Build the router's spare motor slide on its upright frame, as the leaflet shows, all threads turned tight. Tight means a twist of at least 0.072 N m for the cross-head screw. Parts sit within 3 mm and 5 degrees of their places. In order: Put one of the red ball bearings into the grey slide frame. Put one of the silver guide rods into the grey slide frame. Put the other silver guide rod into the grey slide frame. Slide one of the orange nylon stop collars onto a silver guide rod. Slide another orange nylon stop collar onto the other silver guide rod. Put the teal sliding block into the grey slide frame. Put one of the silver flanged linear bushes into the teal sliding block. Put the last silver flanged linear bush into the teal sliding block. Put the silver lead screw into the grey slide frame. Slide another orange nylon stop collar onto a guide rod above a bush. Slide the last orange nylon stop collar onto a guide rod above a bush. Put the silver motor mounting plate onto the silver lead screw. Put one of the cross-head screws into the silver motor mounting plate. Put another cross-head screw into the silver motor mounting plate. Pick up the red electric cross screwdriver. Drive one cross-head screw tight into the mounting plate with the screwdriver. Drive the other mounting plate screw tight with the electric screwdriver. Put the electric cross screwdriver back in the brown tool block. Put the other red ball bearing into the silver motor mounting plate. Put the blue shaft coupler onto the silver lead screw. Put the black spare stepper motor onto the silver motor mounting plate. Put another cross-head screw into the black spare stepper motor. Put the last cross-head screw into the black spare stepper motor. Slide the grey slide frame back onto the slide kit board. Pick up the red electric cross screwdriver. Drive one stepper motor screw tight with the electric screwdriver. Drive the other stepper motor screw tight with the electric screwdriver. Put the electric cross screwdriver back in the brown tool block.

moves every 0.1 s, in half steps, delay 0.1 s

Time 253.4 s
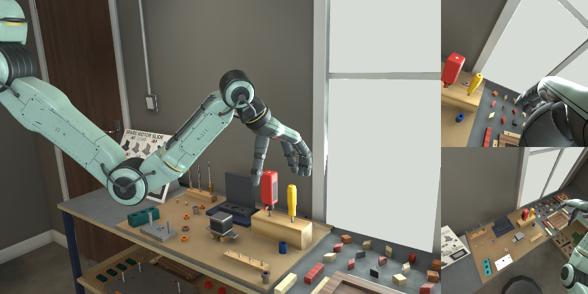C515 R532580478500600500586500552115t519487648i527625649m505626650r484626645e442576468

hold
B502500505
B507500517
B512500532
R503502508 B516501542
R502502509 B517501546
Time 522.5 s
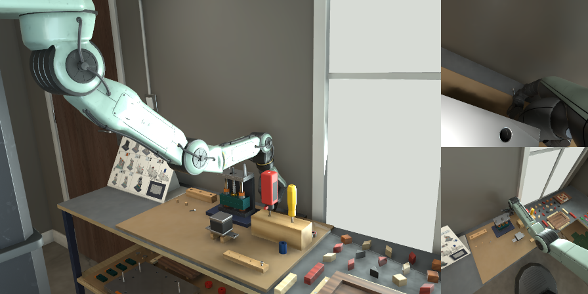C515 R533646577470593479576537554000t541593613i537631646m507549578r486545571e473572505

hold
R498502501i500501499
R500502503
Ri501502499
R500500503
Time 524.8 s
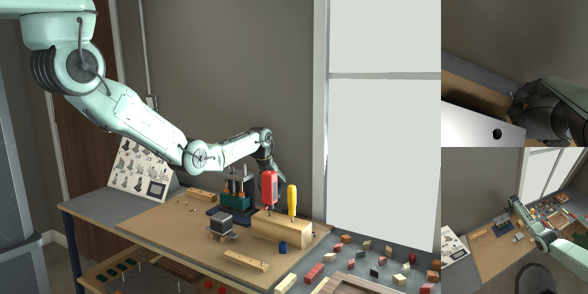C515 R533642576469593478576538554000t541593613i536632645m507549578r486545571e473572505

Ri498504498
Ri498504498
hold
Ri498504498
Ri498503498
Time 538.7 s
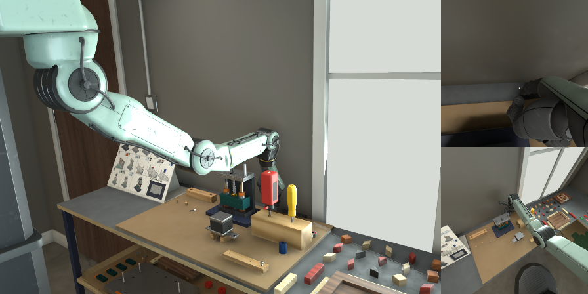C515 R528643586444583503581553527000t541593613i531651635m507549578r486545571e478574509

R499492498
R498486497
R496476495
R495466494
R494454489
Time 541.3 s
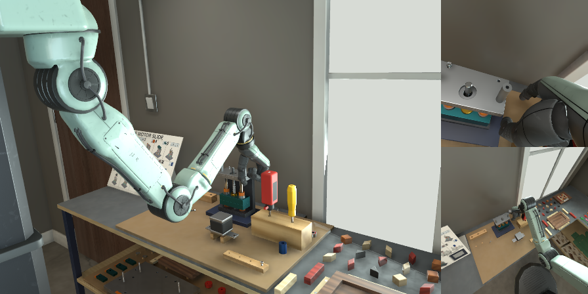C515 R516618561471596497581527552040t532534651i522636644m508550585r486546575e460599489

Rt490468496m500502504r500502504
Rt495484496
hold
R489500488501496494500t499503500i499497501
R467502463505486484500t499509501i499493502
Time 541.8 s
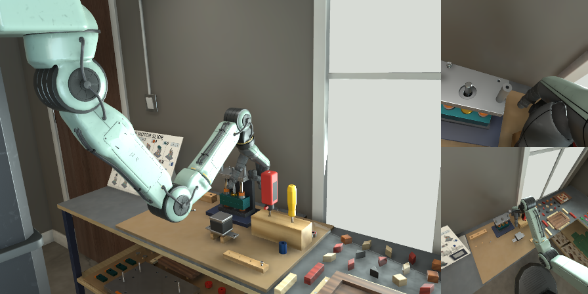C515 R516618560471596497581526552081t520488648i520625648m508552590r486548580e459600488

R450508438509480478500t500511500i500491501
R454516417509480478500t500511500i500490501
R474528407507482480500t500510500i500491500
R500540407505486486500t500510500i500490500
R518546408503490490500t500509496i500490500
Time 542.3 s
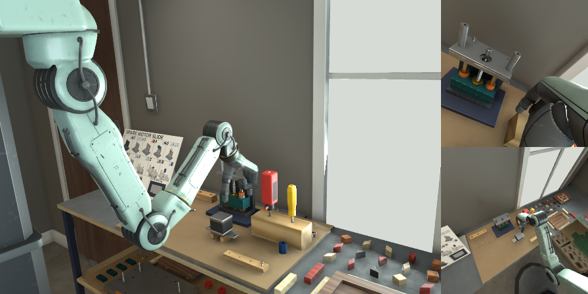C515 R508622540491600501575506566056t520505649i519610650m508552590r486548580e441613465

R524548409502492493500t500511489i500490494
R525548408502492493500t501510484i500490488
R527546409501492492500i502491484
R525546411501492492500t502505491i503491487
R525548411502494493500t501507495i502491492
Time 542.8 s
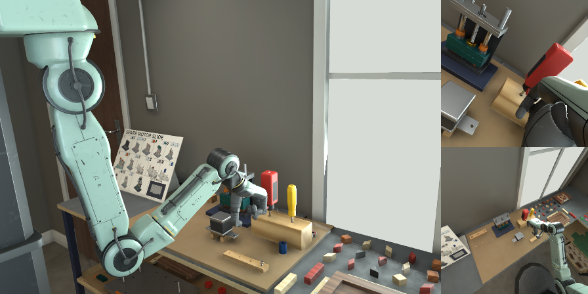C515 R515635515498600503569499573032t521521632i521592635m508552590r486548580e429616452

R526548412504494492500t501510497i501491497
R526544415501494492500t500509499i501490500
R522538426500494493500i500495500
R514526449501496494500t500504500i500495500
R508516471500498497500t500505500i500497500
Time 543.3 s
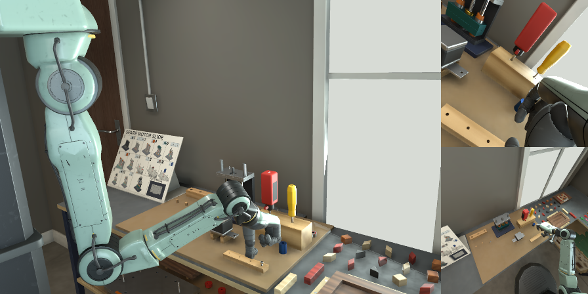C515 R522646495504600507564492576014t522532629i523579631m508552590r486548580e423616448

R504506489t501498499i501496499m500500499r500500499
Rt500497500i500499500m500501500r500500499
R500500500t501500500r501500500
Rt500503500m500500501r500500501
R500504500t500501499i500498499
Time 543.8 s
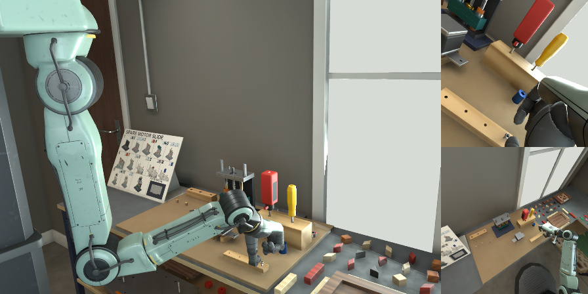C515 R523648491505600507563491577012t522533629i524576631m508553589r487549579e422616448

R499518498t500506498i501493497m500500497r500500498
R496528498t500502500i500499500m500500499r500500499
R496526498t500503500i500498500r500500499
R499520498t499499501i499504501m500500502r500500501
Rt500499501
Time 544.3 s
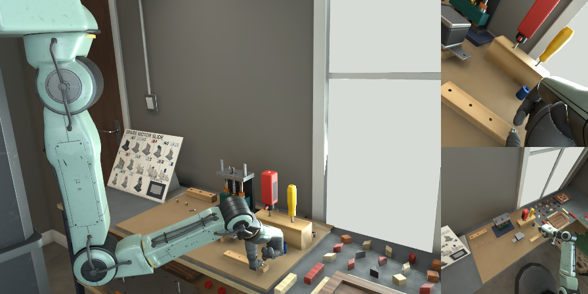C515 R522653490505600507563491577005t523538628i524573630m508552588r487549579e421616448

hold
Ri500501501
hold
Rt500503500i500498500
Rt500505500i501495500
Ri501495500
Ri501495500
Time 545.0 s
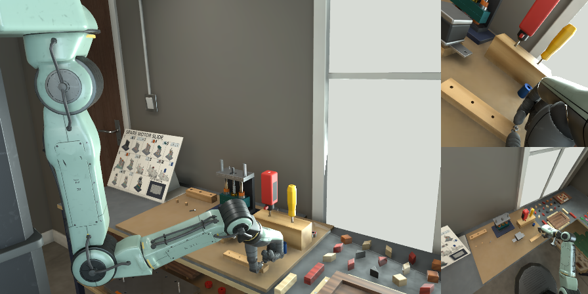C515 R522654490505600507563491577002t522541629i524573631m508553590r487549580e420616448

Ri500495500
Rt500502500i500495500
Rt500503500i501495500
Rt500500499i500499499m500500499
Rt500502498i500498497m500500496r500500497
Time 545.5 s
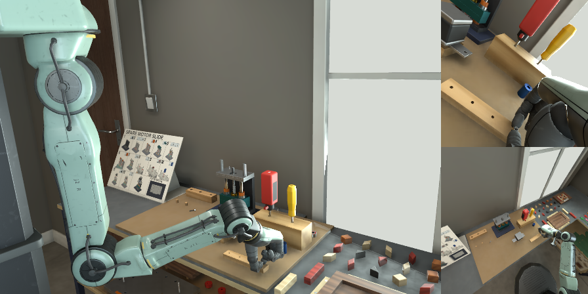C515 R522654490505600507563491577000t522543629i525567632m508553590r487549580e421616448

Rr500500496
Rt501504499i501496499m500500496
Rm500500496r500500497
Rm500500496r500500497
Rt500503499m500500496r500500497
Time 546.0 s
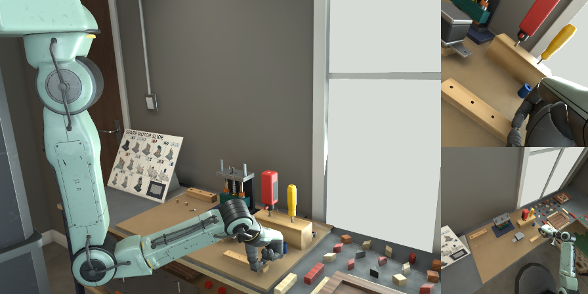C515 R522654490505600507563491577000t523543628i525567631m508553584r487549575e421616448

Rm500500497r500501497
R500498500
R500494500
R500488500r500501499
R500478500
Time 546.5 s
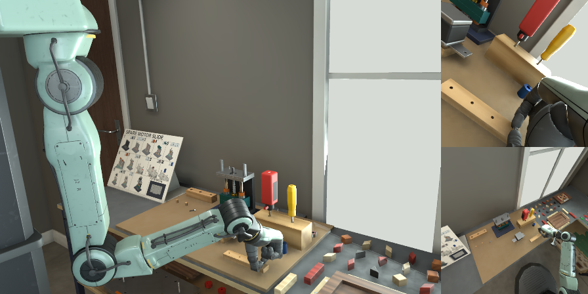C515 R522654490505600507563491577000t522543628i525567631m508553580r487550571e421616448

R496464508500498500500
R489444528500490500500
R482428546500482500500
R478420554501480502500
R478418557501480502500
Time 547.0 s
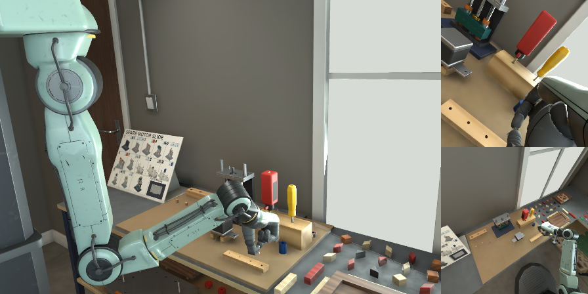C515 R520641496506600507558491581000t522543628i525567631m508553580r487550570e424616448

R478418557501478502500
R478418557501478502500
R476416558501478502500
R478418560501476502500
R481424565501476502500
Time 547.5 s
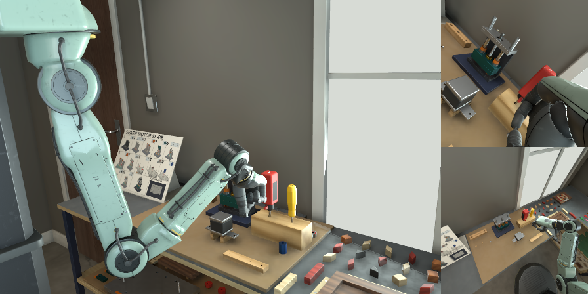C515 R513616513504600508539491592000t522543628i525567631m508553580r487550570e442614456

R488432574501476502500
R497446585501476502500
R506460594501478502500
R511472597501478502500
R515478599503478500500
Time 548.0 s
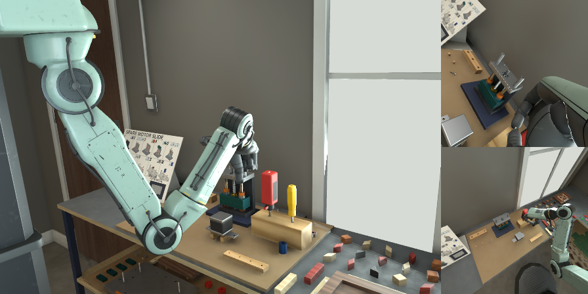C515 R511602533502600509520491598000t522543628i525567631m508553580r487550570e456608468

R516480601503478500500
R516482601503478500500
R516482601504480499500
R516484601504480499500
R518488599503478500500
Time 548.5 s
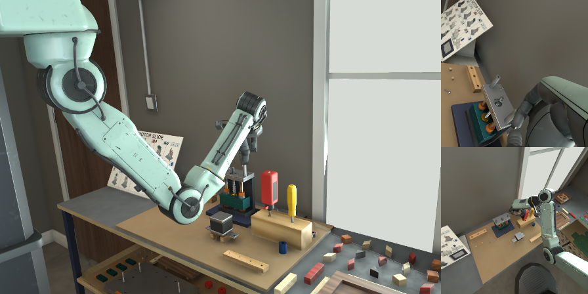C515 R515596561499600509499491600000t522543628i525567631m508553580r487550570e469597485

R520506593502476499500
R523542573503476498500
R520566550504480499500
R512564526504486499500
R507548510503492498500
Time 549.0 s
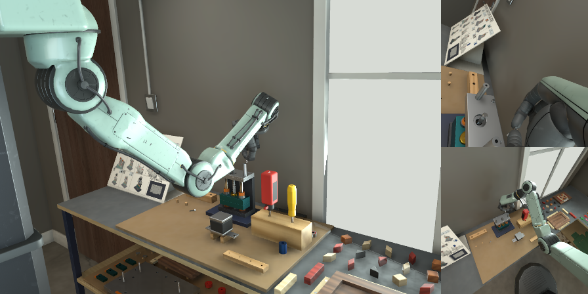C515 R520604584496599509476490596000t522543628i525567631m508553580r487550570e476584497

R504528502
R502512499
hold
hold
Rt502503499m500501499
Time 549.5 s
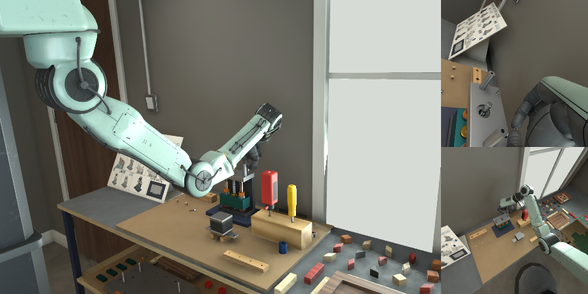C515 R521610584497599510473489596000t522543628i525567631m508553580r487550570e476585497

hold
R500502500
R498506501497500500500
R497508502494500499500
R498506501
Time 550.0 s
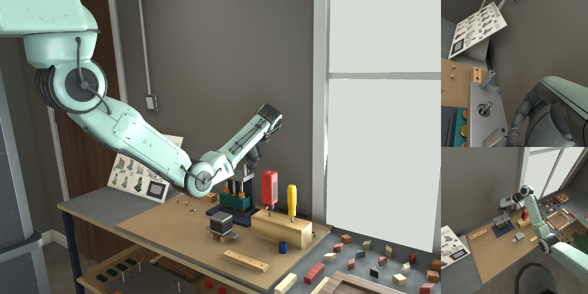C515 R521610584497599510474490596000t523543629i525567631m508554579r487550570e476585497

R500504500
R502504499
R500504500
hold
hold
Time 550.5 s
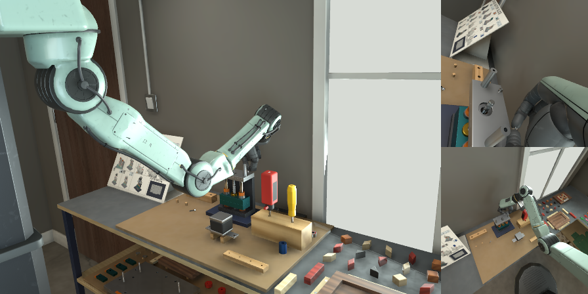C515 R521612584497600508474491596000t523543629i525567631m508554579r487550570e475585497

hold
R502504499
R503508500
R501510502
R501508502
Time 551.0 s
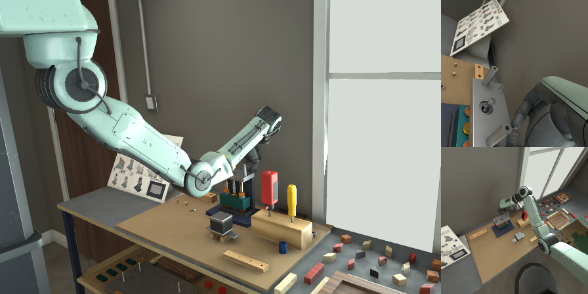C515 R521613585497600508473492596000t523543629i525567631m508554579r487550570e475585497

R501506502
R500502500
hold
hold
Rt500502499i500497498
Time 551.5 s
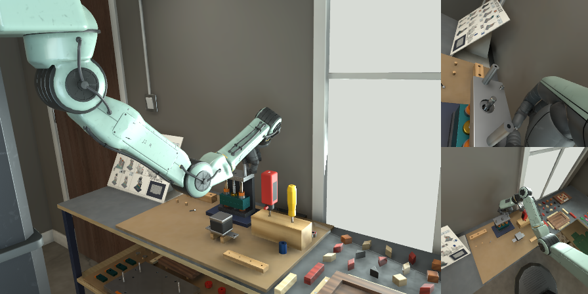C515 R521614585497600508473492596000t523543629i525567631m508554579r487550570e475586497

Rt500501500i500499500
Rt500499500i500501500
hold
Rt500499500i500501500
Rt500499500i500501500
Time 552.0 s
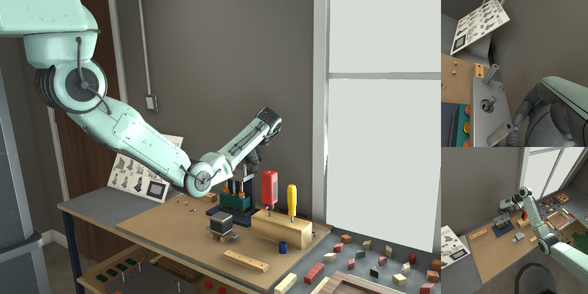C515 R521614585497600508473492596000t523542629i525568631m508554579r487550570e475586497

Rt500497500i500503500
Rt500496500i500504500
Ri499504500m500500502r500500501
Rt500499500m500499504r500499504
Rt499501500m500499506r500499506
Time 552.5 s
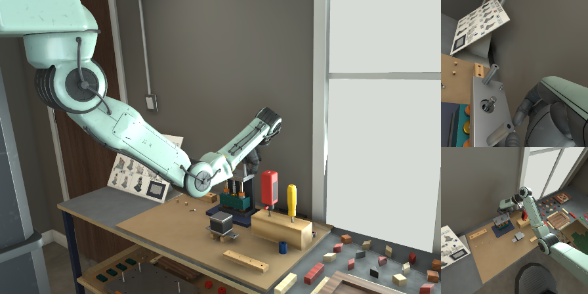C515 R521614585497600508473492596006t523538629i524573631m508553581r487550572e475586497

Ri500501499m500500506r500499506
Rm500500506r500499505
Rm500500503
Rm500500502
R500498500m500500501
R500494500
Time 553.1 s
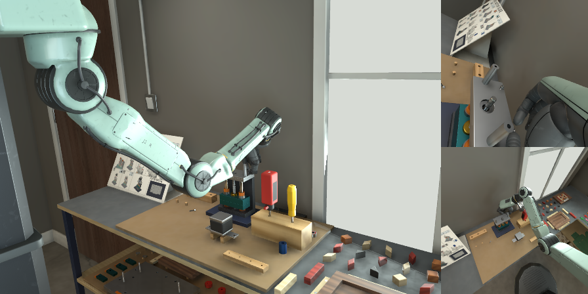C515 R521614585497600508473492596005t522539629i524574630m508553588r487548579e475586497

R500486500500502500500m500500501
R500464500500510500500
R501446494499518498500
R504448485497524500500
R506460475497524500500
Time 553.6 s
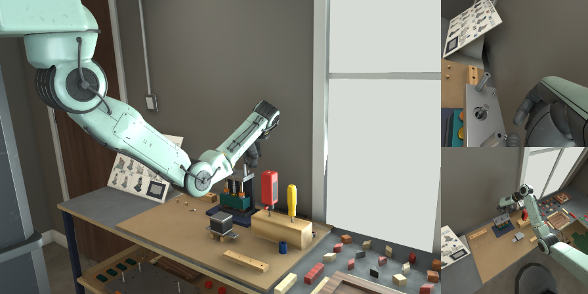C515 R521607584498600508481492598005t522539629i524574630m508553589r487548579e475586497

R506470478498518501500
R504480485498512501500
R504492492
R502498499
R500500500500500500500
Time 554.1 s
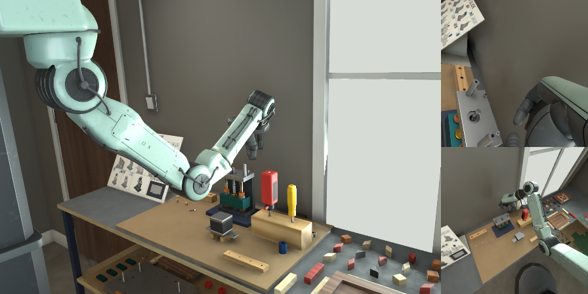C515 R523599579499600507496493600005t522539629i524574630m508553589r487548579e474587496

hold
R500500500
hold
Re496492498
R500502500e492484493
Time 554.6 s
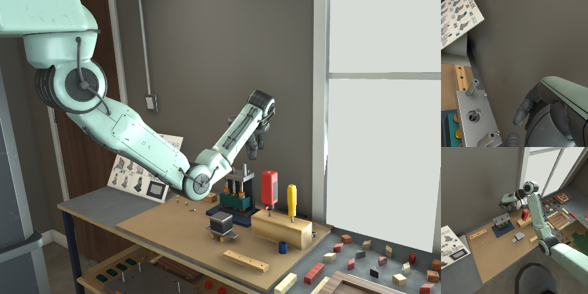C515 R523599579499600507496493600005t522539629i524574630m508553589r487548579e474587495

Re490480493
Re490478493
Re490476493
Re490476493
Re490476493
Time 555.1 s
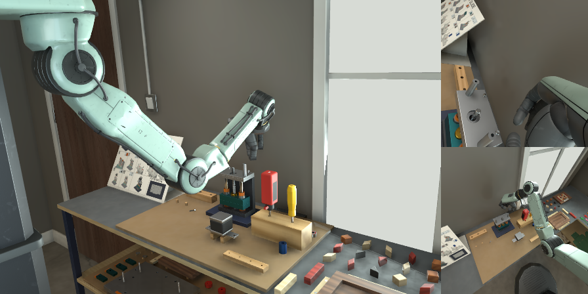C515 R523600579499600507496493600005t522539629i524574630m508553589r487548579e472580493

R500500500e492478493
R500498500e494482495
Re495488496
hold
hold
